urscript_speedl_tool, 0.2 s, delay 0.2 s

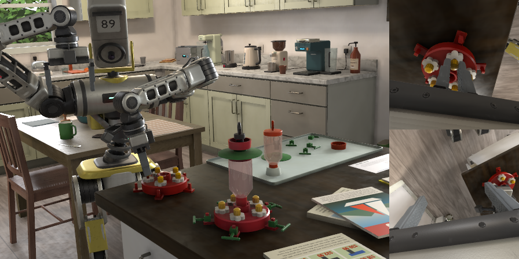R -371 181 1414, 0 100 0, 93 0 36, 110. L -160 419 1343, 20 98 5, -24 0 97, 15. Base. Camera 486, -1 22 98, 100 5 0

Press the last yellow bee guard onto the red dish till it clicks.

speedl(in_tool([0.000, 0.000, 0.000, 0.00, 0.00, 0.00]), a=5) # right
rq_move(0) # right
speedl(in_tool([0.005, 0.001, 0.029, 0.00, 0.00, 0.00]), a=5) # left
rq_move(239) # left
set_base([0.000, 0.000, 0.00])
